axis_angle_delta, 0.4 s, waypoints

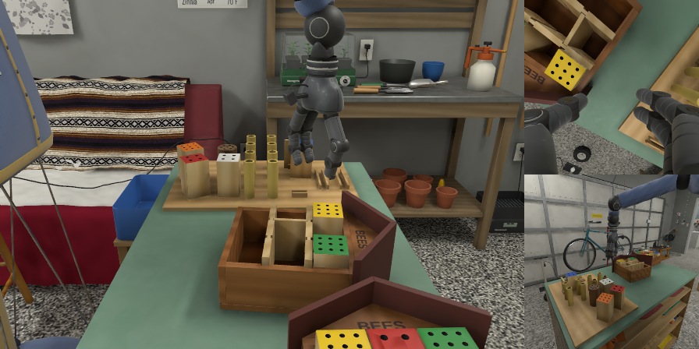R 842 -137 1007, -1 -1 -100, -47 88 0, 71, tips 0 -47 177, 15 46 178, -15 46 178. Base. Camera 719 -958 1319, 1 92 -38, 100 -1 0

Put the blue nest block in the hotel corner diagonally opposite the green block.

position: 0.2 13.2 0.0; rotation: 0.01 -0.01 1.00 24.8; gripper: 7.1; thumb: 0.0 0.0 0.0; index: 0.0 0.0 0.0; middle: 0.0 0.1 0.0
base: 0.0 0.0 0.0
